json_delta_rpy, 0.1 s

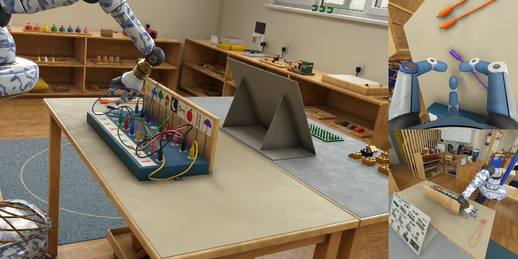R 457 -198 785, -21 56 -80, 27 -75 -60, 26, tips 0 -21 133, 18 11 132, -18 11 133. Base. Camera -654 -1544 1244, 73 61 -30, 66 -74 12

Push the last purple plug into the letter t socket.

{"arm": {"position": {"x": 1.2, "y": 5.8, "z": -7.7}}}
